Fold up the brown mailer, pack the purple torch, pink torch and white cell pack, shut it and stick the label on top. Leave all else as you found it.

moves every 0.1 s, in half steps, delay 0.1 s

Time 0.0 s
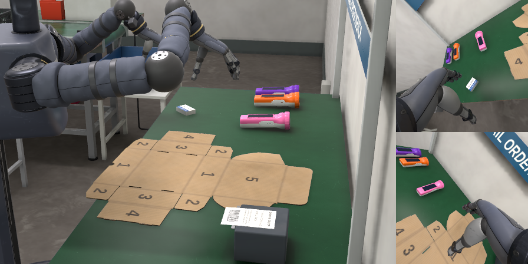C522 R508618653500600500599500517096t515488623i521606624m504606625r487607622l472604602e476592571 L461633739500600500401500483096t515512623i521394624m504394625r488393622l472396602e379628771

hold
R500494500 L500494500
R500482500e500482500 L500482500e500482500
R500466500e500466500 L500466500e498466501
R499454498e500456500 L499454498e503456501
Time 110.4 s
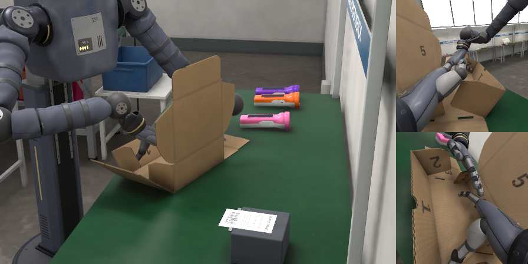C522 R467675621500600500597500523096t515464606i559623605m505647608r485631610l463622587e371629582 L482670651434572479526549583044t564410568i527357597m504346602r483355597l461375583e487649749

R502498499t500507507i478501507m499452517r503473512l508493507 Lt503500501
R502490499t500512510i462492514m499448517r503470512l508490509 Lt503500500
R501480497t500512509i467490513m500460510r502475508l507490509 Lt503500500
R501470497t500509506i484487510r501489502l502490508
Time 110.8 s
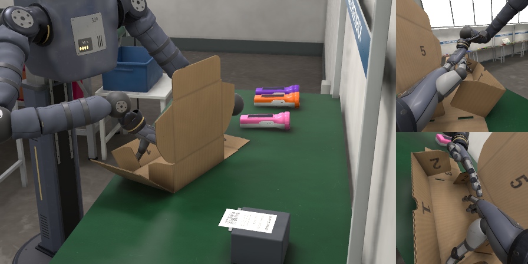C522 R467674621500600500597500523096t515472614i530621615m504601625r487605621l471614595e371628582 L482670651434572479526549583044t567411569i527357597m504346602r483355597l461375583e487649749

R499452496t500506503i496487507m500490500r500489500l501489508
R492432495503496501500t500505502i499486506m500489500r500488500l500490506
R485432499504490500500t500508504i500486503m500489499r500488500l501490506
R478452510509480501500t500510505m500494500r500488500 Lt498500500
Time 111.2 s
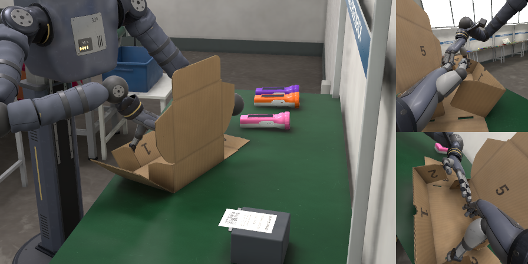C522 R465661621500600501597499525096t515481619i521603625m504588626r488591621l472601604e371624579 L482670651434572479526549583044t569410569i527357597m504346601r483355597l461375583e487649749

R474472516511472502500t500512504i500489500m500495500r500495500l500497502 Lt495500500
R473482519514468503500t500513502i500487500m500495500r500495500l500497501
R473488519517468505500t500509501i500487500r500497500l500492503
R473488521516466503500t500512500i500494500l500489503
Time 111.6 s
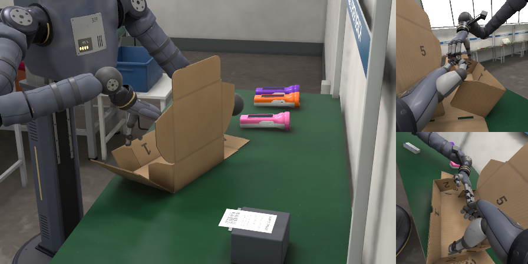C522 R459655625498600510589498545073t515496624i521587625m504580625r488582622l473595607e368619577 L482670651434572479526549583044t564410569i527357597m504346602r483355597l461375583e487649749

R473488521516466503500t500513500i500494500l500494501
R473490521514466503500t500512500l499499499
R475490518514466503500t500502500i500498500m500499500l499499498 Lt502500500
R477490519516468503500t501511500i500492500m500497500l499499498 Lt503500500
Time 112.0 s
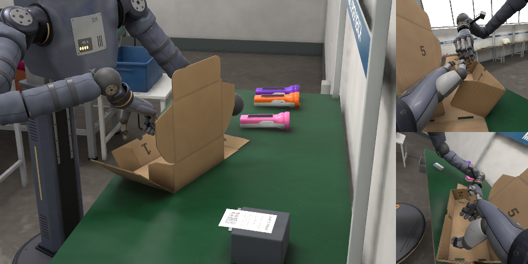C522 R452652630492598519575493566055t515509624i521580625m504579625r488580622l473583611e366618576 L482670651434572479526549583044t564410569i527357597m504346602r483355597l461375583e487649749

R478494527514470503500t500501500i500499500m500500501l500502498 Lt504500500
R476502539513476500500t500511500i500495500m500498500l500500499
R472510557511484494500t499500500i500503500m500502500 L500522504510500511500
R468518576507494489500 L500526506517498506500t501500500
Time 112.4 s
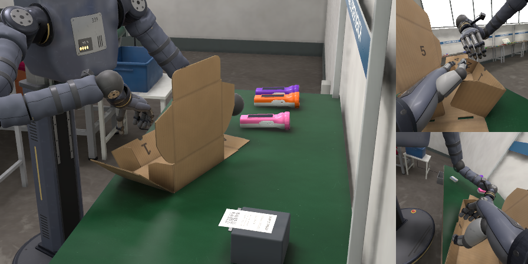C522 R446651638488596527560485579045t515516625i521576625m504578625r488580622l473583609e367620577 L482670651434572479526548584044t568411569i527357597m504346602r483355597l461375583e487649749

R469524588504500488500 L500526506519498506500
R472528591503502486500t500499500
R485538587500502483500i500501500
R504552573495502481500 Lt499500500
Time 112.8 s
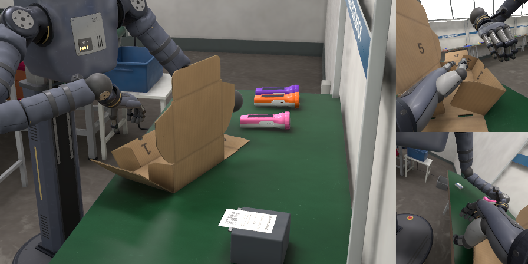C522 R439656657498596529557477579049t515514624i521579625m504579625r488580622l473581609e363626580 L482671651437576483527542587044t569411569i527357597m504346602r483355597l461375583e488648750

R523566562492502477500 Lt498500500
R537576553487500475500 Lt496500499
R544564533485500478500
R547532500491500486500
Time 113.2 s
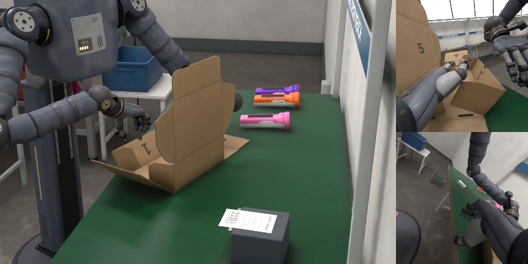C522 R445671671515597521553474581050t515514624i521579625m504580625r488580622l473581609e365638589 L482671651437576483528542587044t566410569i527357597m504346602r483355597l461375583e488648750

R547506478495500493500
R544494475498500494500
R538492477499500496500
R535492479497500497500
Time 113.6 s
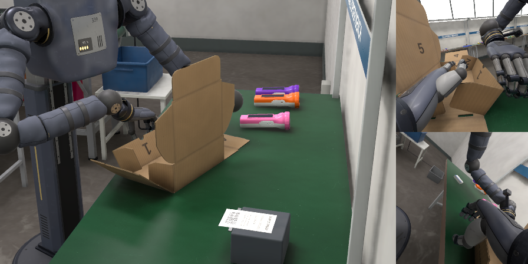C522 R454672667521596518551474582050t515514624i521579625m504580625r488580622l473581609e371639590 L482671651437576483528542587044t564410568i527357597m504346602r483355597l461375583e488648750

R534494481 L501526502503500509500t501500501
R532498482499500498500l499501501 L504532500497500499500t503500501
R523498487 L508538497492500490500t503500501
R512500493 L509538497489500487500t503500500
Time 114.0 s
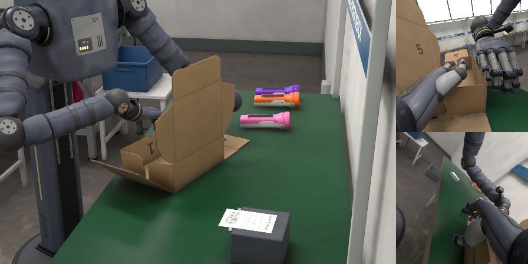C522 R461671663523596516551474582050t515514624i521579625m504580625r488580622l473582609e375638589 L483673651443580480531544585044t566410569i527357597m504346602r483355597l461375583e488648750

Rl499500500 L511538496489498487500
L511538496489498487500
L509534497493500492500
Lt501501501
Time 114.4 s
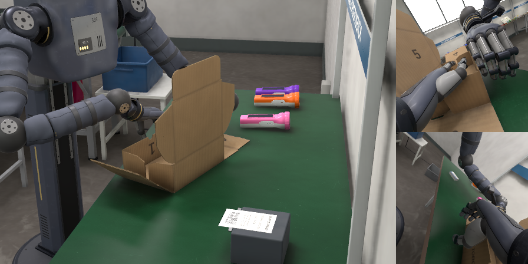C522 R461670663523596517551474582050t515514624i521579625m504580625r488580622l472583610e376638589 L485676649458585470539547579043t569410568i527357597m504346602r483355597l461375583e486650752

Rl500499500 Lt503503503
L501526502t499504503
L501526502500500506500t496503503
Lt493502502
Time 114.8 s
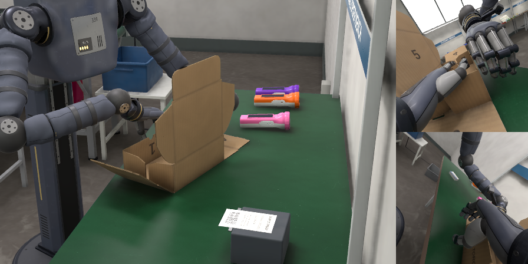C522 R461671663523596517551474582050t515514624i521579625m504580625r488580622l472582610e376638589 L486676649458586470540547579045t568412569i527357597m504346602r483355597l461375583e486649752

Lt494501502
Lt496500501
L497528503502500510500t497500500
L495528504505498513500t500500499
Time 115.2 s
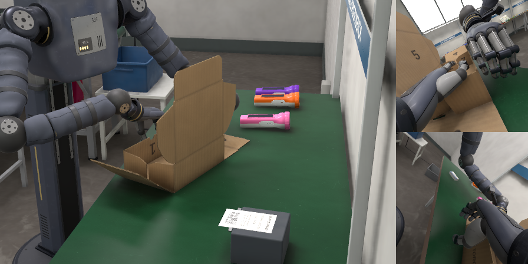C522 R461671663523596517551474582050t515514624i521579625m504580625r488580622l472582610e376638589 L486676649458586471540547579045t561412570i527357597m504346602r483355597l461375583e486649751

L497526503505498513500t503500499
Lt506499498
Lt506499497
L500526504
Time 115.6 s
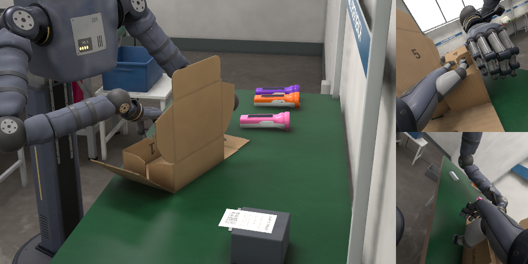C522 R461671663523596517551474582050t515514624i521579625m504580625r488580622l472582610e376638589 L485676649457585471539547580044t565411568i527357597m504346602r483355597l461375583e486649752

Lt501500500
Lt498501502
L499528503504500511500t495502504
L501528502501500508500t493502505
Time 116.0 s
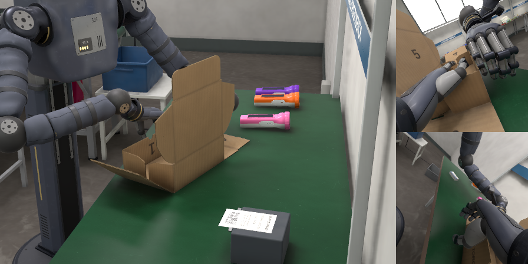C522 R461671663523596517551474582050t515514624i521579625m504580625r488580622l472582610e376638589 L485676649457585471539547579044t566411567i527357597m504346602r483355597l461375583e486650752

Lt493502504
Lt496501503
Lt502500501
Lt507499499
R500502496 Lt505497495
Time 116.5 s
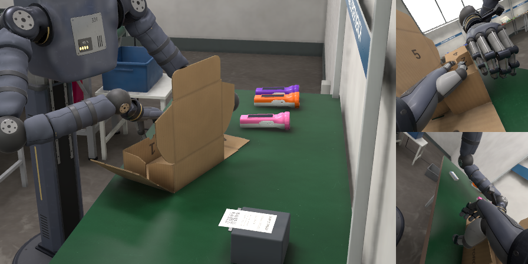C522 R461671663523596517551474582050t515514624i521579625m504580625r488580622l472582610e376638589 L486676649457585471539547579045t559412571i527357597m504346602r483355597l461375583e486649752

R477500485502502506500 Lt504496494
R450496469505502509500 Lt503496495
R439496446507500508500 L499528503t502498499
R438498425507500506500 Lt503502505
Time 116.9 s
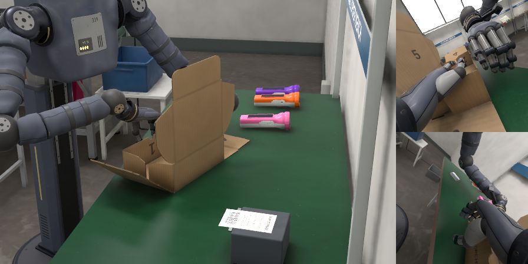C522 R454670658519596519552474581050t515514624i521579625m504580625r488580622l472582610e365633585 L486677649458586470540547579040t567407564i527357597m504346602r483355597l461375583e486650752

R441500415506500504500 Lt504506511
R440500413504500505500 Lt505510513
R440500413504500505500 Lt506512513
R440498413504500505500 Lt507511508
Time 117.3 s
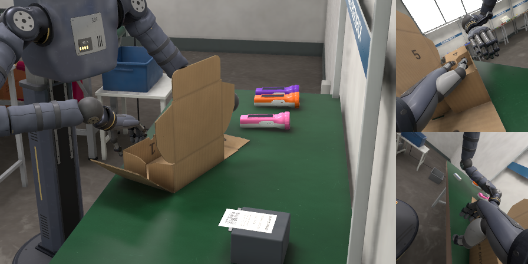C522 R441669643517596522553473580050t515514624i521579625m504580625r488580622l472582610e350623581 L486676649458585470539547579045t571412573i527357597m504346602r483355597l461375583e486650752

R440498413506500504500 Lt508506500
R441498415506498504500 Lt504499490
R443500415504498505500 Lt493494489
R444502412504500505500 Lt487495495
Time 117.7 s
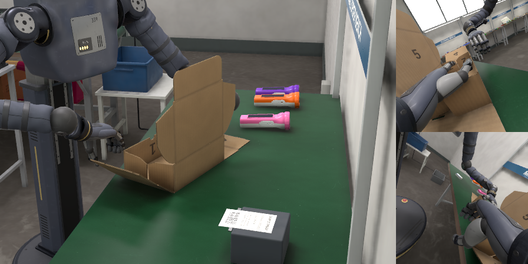C522 R425668621514596526554471579050t515514624i521579625m504580625r488580622l472582610e332606581 L486676649456585472538546580048t578415569i527357597m504346602r483355597l461375583e486649751

R448504411 Lt489498499
R453508409 L499532503t494500500
R456512405499500503500 Lt498501501
R459512402
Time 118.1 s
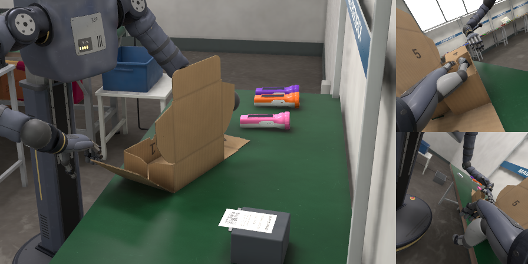C522 R414669604513595527554470579050t515514624i521579625m504580625r488580622l472582610e328599581 L486676649456585472538546580043t565410563i527357597m504346602r483355597l461375583e486649751

R466512404499498503500e505494496 Lt500500499
R479512408 Lt500498497
R509512416496500500500
R542510425492500496500 Lt501500500
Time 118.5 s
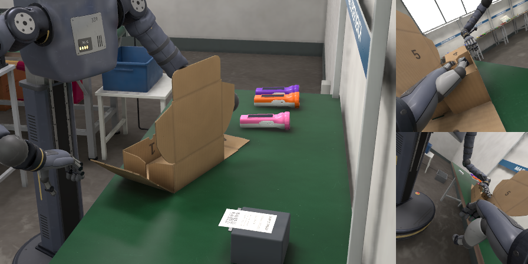C522 R406671583512596526554471579050t515514624i521579625m504580625r488580622l472582610e328599581 L486676649458586470539547579043t565410563i527357597m504346602r483355597l461375583e486650752

R566508431492500495500 Lt500502504
R581508436492500495500 Lt500503505
R580506457493500494500 Lt499503505
R575504483496500495500
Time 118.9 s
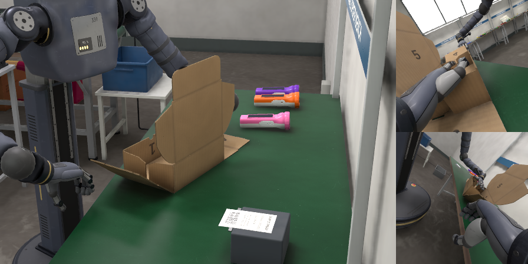C522 R418673568517596522553473580050t515514624i521579625m504580625r488580622l472582610e341610578 L486677649458586469539547579044t565411564i527357597m504346602r483355597l461375583e486650752

R562500513500500496500 Lt500501503
R555494539508500493500 Lt500501502
R551486545517500487500e515514501
R549480541522498485500e522514501
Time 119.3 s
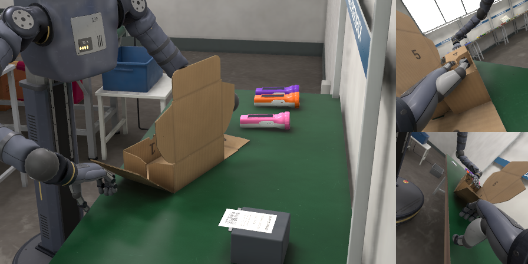C522 R434672571522594525551467580050t515514624i521579625m504580625r488580622l472582610e351616578 L486676649458585470539547579046t565412568i527357597m504346602r483355597l461375583e486650752

R547478536526498484500
R548478538527498481500 Lt500501501
R548478538525500482500
R549478539524500485500
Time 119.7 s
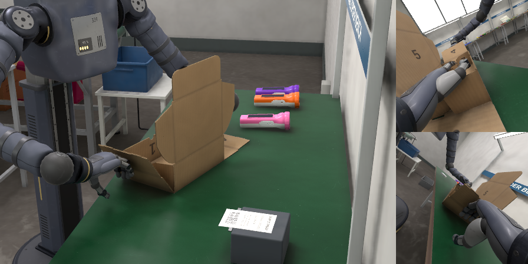C522 R443667579532586540545449573050t515514624i521579625m504580625r488580622l472582610e355620578 L486676649458585470539547579046t564413568i527357597m504346602r483355597l461375583e486650752

R546482543523498487500
R541484540517498489500
R529492527511500494500
hold
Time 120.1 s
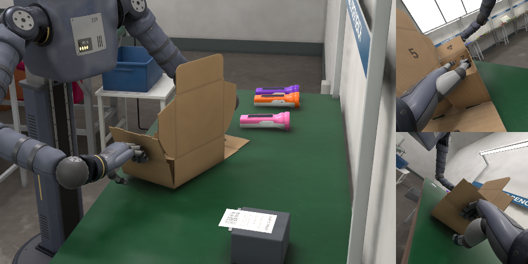C522 R452661589541574554538433564049t515514624i521579625m504579625r488580622l472582610e360626581 L486676649458585469539547579046t565413568i527357597m504346602r483355597l461375583e486650752

R506502504 Lt499500500
Lt497500500
R504504500m500502500 Lt495501500
Rm500503500 Lt493501500
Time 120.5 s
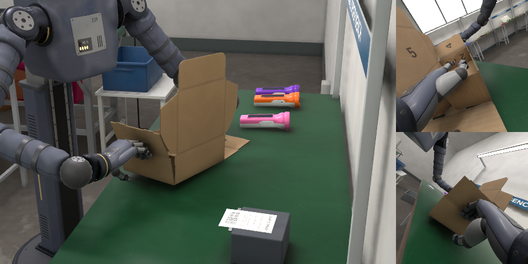C522 R453661590542572555537431562049t515514624i521579625m504578625r488580622l472582610e360627581 L486676649458585469539548579046t562412568i527357597m504346602r483355597l461375583e486650752

R498506494495498504500 L496530501503500508500t493501500
R491510486493500505500 L500530500502500506500t493501499
R487510481491500505500m500503500 L502528499501502504500t493502499
R487510481491500505500 L502528499499502503500t494502498
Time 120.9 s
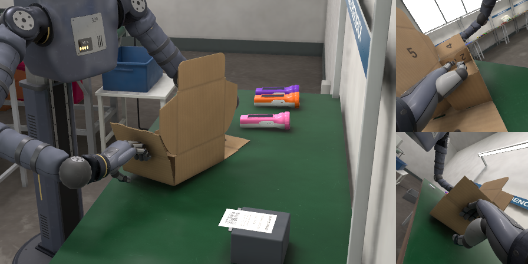C522 R452662589541574554538433563049t515514624i521579625m504578625r488580622l472582610e360626581 L486676649459586469539547579046t555413567i527357597m504346602r483355597l461375583e486650752

R489510481493500505500e493484492 L504526499497500503500
R489510481494500507500 L504524499496500501500
R493504488
L503524501
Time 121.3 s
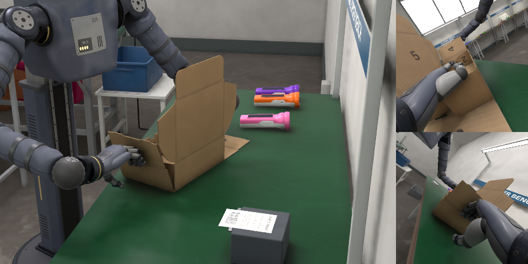C522 R449664585538578550541438567050t515514624i521579625m504581625r488580622l472582610e358624580 L487676648461587468541547578048t548414564i527357597m504346602r483355597l461375583e486650751

R502502499
hold
R504502500500500500500m500499500
R515498512503500497500
R526492524507500495500 Lt500501501
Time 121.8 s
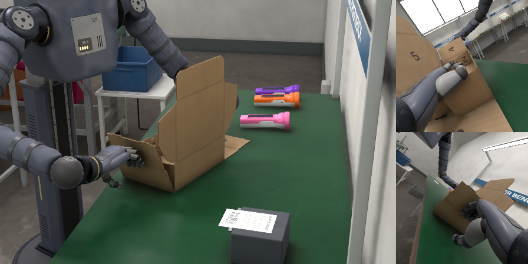C522 R448664585538578549541438567050t515514624i521579625m504581625r488580622l472582610e358623580 L487676648461587468541547578048t548414564i527357597m504346602r483355597l461375583e486649751

R531490531509500495500m500500501
R531490531509500495500 Lt500501502
R522494520
hold
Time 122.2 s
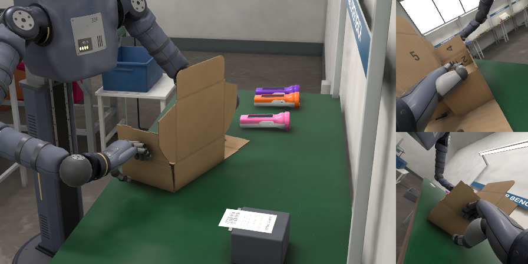C522 R454661592541573554538432563049t515514624i521579625m504579626r488580622l472582610e360627581 L487676648461587468541547578048t548415565i527357597m504346602r483355597l461375583e486649751

hold
Rm500501500 Lt500500501
hold
Rm500501499
Lt501500500
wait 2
